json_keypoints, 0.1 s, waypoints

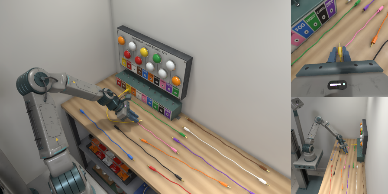R 531 120 31, 49 -47 -74, -69 -73 0, 19. Base. Camera -48 -486 960, 54 50 -68, 69 -73 1
{"arm": {"points": [472.4, 175.4, 119.8, 544.3, 133.8, 31.0, 517.2, 105.3, 31.1]}, "base": [0.0, 0.0, 0.000]}

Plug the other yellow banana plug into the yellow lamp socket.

{"arm": {"points": [471.9, 174.5, 112.2, 543.8, 133.5, 23.1, 516.8, 104.9, 23.2]}}
